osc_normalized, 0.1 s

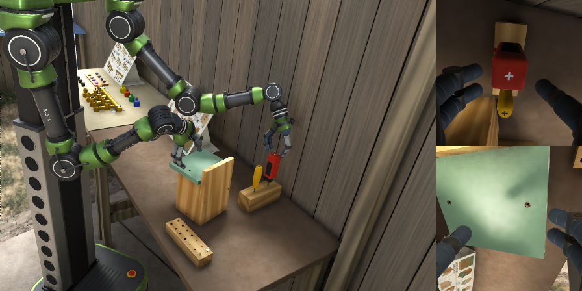R 459 66 1115, 12 32 -94, -34 -88 -34, 80, tips 0 -49 145, 12 48 147, -12 48 147. L 729 317 1098, 0 0 -100, 87 -50 0, 55, tips 0 36 146, 12 -36 147, -12 -36 147. Base. Camera 889 -960 1781, -27 84 -48, 93 36 11

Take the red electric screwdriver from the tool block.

[0.000, 0.000, 0.000, 0.000, 0.000, 0.000, -0.26, 0.000, 0.000, 0.000, 0.000, 0.000, 0.000, 0.000, 0.000, 0.000, 0.000, 0.001, -0.091, 0.000, 0.000, 0.000, 0.12, 0.000, 0.000, 0.000, 0.000, 0.000, 0.000, 0.000, 0.000, 0.000, 0.000, 0.000, 0.000]
